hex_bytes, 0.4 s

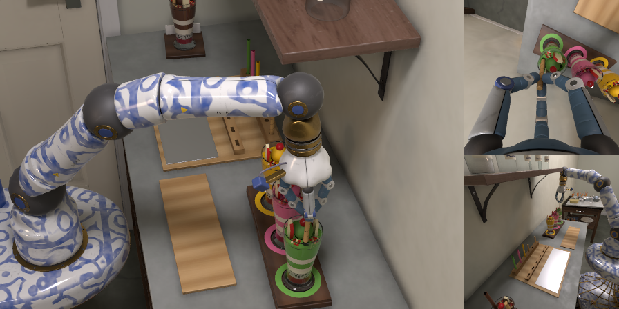R 139 971 937, 12 99 -2, -2 2 100, 6, tips 0 -12 145, 8 5 145, -10 6 145. Base. Camera 2053, 0 67 74, 100 0 0

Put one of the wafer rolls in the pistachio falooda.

7FC7FF823800800800FFF800800800800800800800800800800800800
